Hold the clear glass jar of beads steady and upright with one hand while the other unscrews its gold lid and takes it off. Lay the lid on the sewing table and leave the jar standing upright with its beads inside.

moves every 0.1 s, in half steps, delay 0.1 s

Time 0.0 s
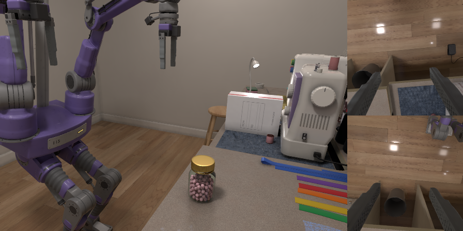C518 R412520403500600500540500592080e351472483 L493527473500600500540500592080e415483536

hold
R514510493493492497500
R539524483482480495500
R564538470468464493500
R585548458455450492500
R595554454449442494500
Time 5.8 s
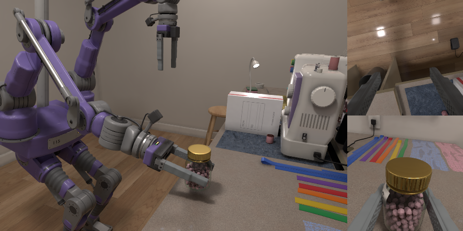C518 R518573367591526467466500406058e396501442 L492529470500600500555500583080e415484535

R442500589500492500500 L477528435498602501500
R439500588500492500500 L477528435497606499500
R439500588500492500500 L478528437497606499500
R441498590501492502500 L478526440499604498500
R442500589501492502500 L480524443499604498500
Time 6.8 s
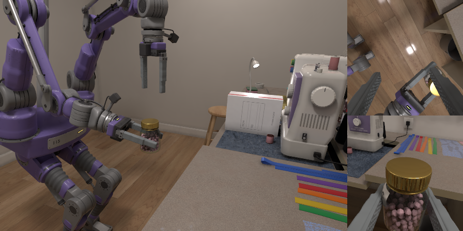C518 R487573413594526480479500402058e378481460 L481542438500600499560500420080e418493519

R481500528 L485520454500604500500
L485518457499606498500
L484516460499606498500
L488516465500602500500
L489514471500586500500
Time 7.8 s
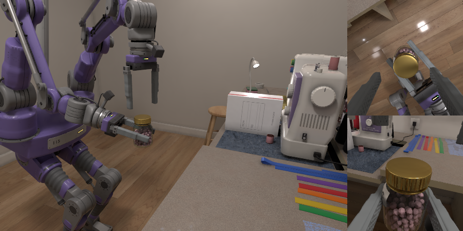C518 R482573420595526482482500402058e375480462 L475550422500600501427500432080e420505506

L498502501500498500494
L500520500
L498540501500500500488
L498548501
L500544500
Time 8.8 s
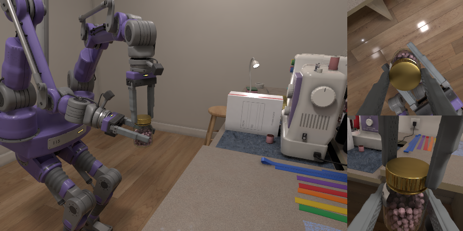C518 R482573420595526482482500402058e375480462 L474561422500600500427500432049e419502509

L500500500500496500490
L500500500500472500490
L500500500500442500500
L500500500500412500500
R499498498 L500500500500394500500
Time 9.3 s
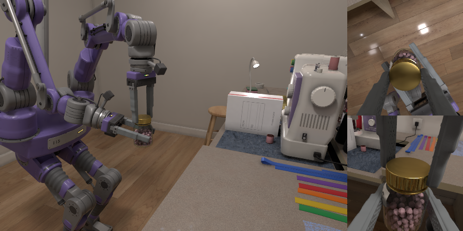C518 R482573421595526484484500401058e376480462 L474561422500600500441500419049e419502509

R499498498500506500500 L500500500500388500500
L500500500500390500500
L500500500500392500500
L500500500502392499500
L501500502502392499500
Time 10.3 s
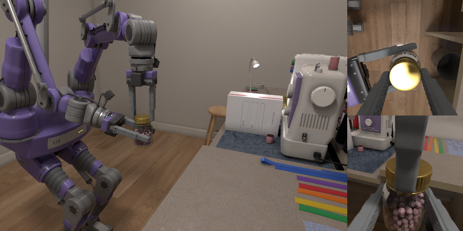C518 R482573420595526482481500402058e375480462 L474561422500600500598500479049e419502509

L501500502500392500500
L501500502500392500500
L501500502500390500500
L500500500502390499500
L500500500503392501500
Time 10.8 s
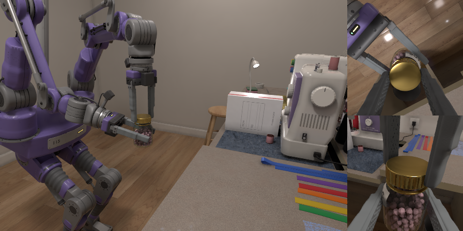C518 R482573420595526482481500402058e375479462 L474560422500600499571500571049e418501509

L500500500501392502500
L501500502500390500500
L499500503500390500500
L500500500500392500500
L500500500500392500500
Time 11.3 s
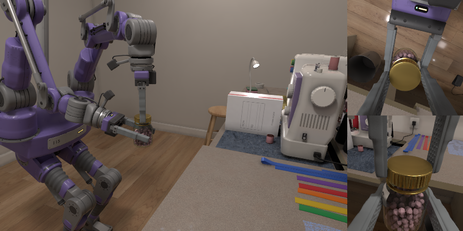C518 R482573420595526482481500402058e375479462 L474560422500600500478500598049e418501509

L500498500500392500500
L500498500500392500500
L500496500501392502500
L500494500500392500500
L500492500500390500500
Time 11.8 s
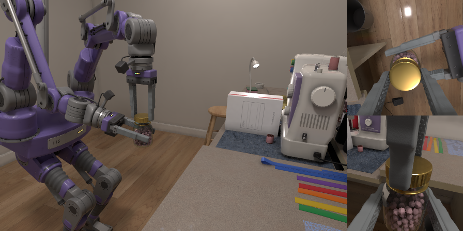C518 R482573420595526481481500402058e375479462 L474560422500600500406500535049e419502508

L498494501500398500500
R500500500500498500500 L500496500500436500500
hold
L500500500500496500500
hold
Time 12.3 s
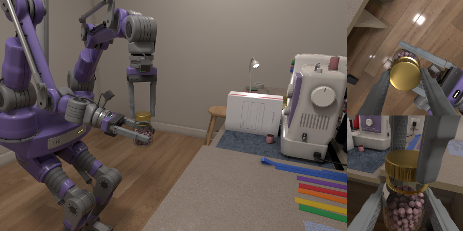C518 R482573420595526482482500402058e375480462 L475558422500600500405500467049e419502508

hold
L500482500
L504466499
L529466499496496498500
R503498498 L560476499492490496500
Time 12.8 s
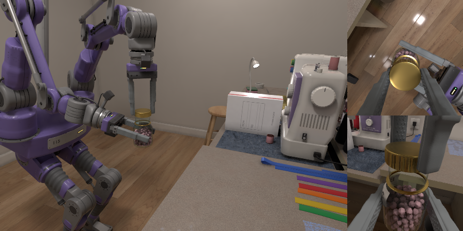C518 R482573420595526482482500402058e375480462 L475555422500600500406500467049e419503507

R515498480500502500500 L587500498485484493500
R531500457500504500500 L601522498479482490500
R545498432500506500500 L605536498474482487500
R557498414500508500500 L605542498473482485500
R563498408500508500500 L600546497471482483500
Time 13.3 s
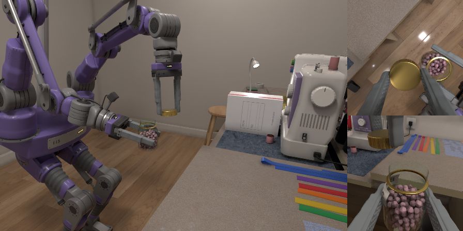C518 R488573412594526480479500402058e378482459 L497556421508599486411500455049e427510508

R563498405500508500500 L597552496473484485500
R563498405500508500500 L593560497477486484500
R563500405500510500500 L586564494481486486500
R564502407499510498500 L566564491489490491500
R563502408499508498500 L545562488495496496500
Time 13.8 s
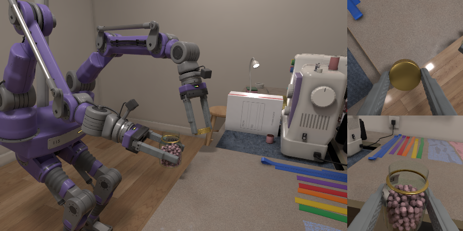C518 R505573386593527473472500404058e388490450 L523571420524591466419500442049e433511513

R556506412500508500500 L528550488499498498500
R550510421500508500500 L515536490
R537516445 L509522492
R524520464499504498500 L506514491
R512520482 L504512492
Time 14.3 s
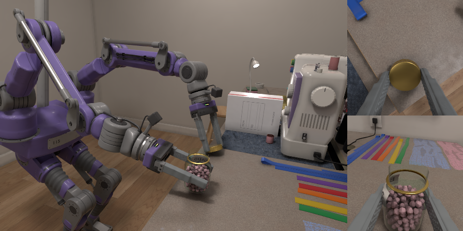C518 R519575365591526468466500406058e397503440 L530583417526590465420500440049e437521509

R505518494500502500500 L506518491
R502512499
L504514495497500499509
L502512496497500499490
L502510496500500500490
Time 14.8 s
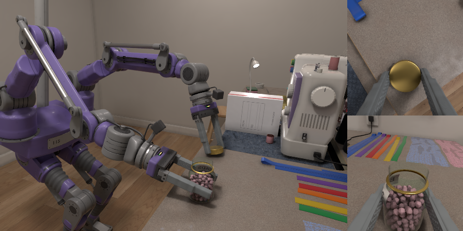C518 R521579363590526466465500406058e399506439 L531584416526590465420500440049e438524508

L499504498500500500508
L499504498500500500490
L499502498500500500497
hold
L500502500500500500490
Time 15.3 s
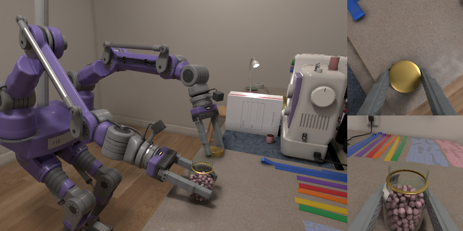C518 R521579363590526466465500406058e399506439 L531585416527590465420500440049e438524508

L500502500500500500490
R502502499500500500522 L500502500500500500521
hold
hold
hold
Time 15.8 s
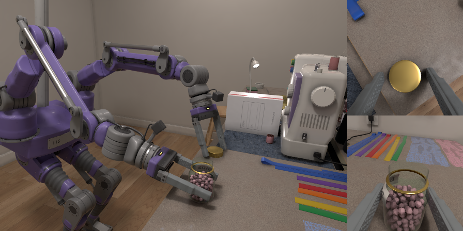C518 R521579363590526466465500406075e399506438 L531586416527590465420500440070e438524508

R489496505 L497486502
R472490509 L494466509
R451482517 L487442516
R434476524 L482422523
R426470530 L482418523
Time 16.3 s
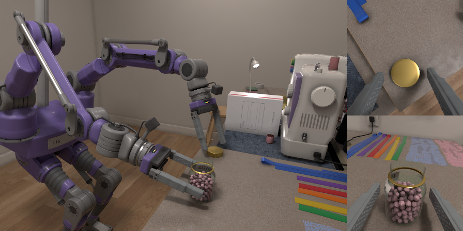C518 R515577365590526466465500406080e396502440 L530579418527590465420500440070e437519510

R426466530 L485432520
R434468524 L490456514
R448472519
R467482513
R486492505
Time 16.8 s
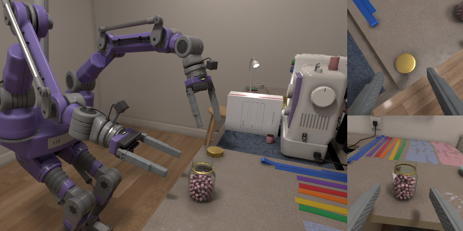C518 R497569372590526466465500406080e385489447 L526564422527590465420500440070e433510514

L500500500
L500500500
R500500500
hold
hold
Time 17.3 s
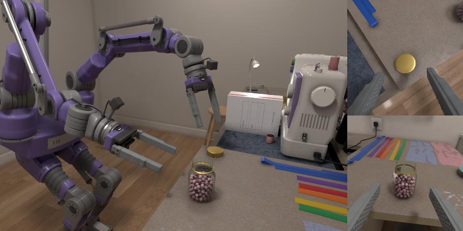C518 R495568372590526466465500406080e384488448 L526564422527590465420500440070e433510514

hold
hold
hold
hold
hold
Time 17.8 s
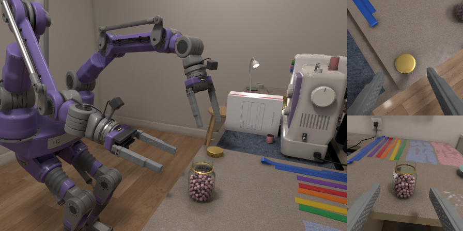C518 R495568372590526466465500406080e384488448 L526564422527590465420500440070e433510514

done
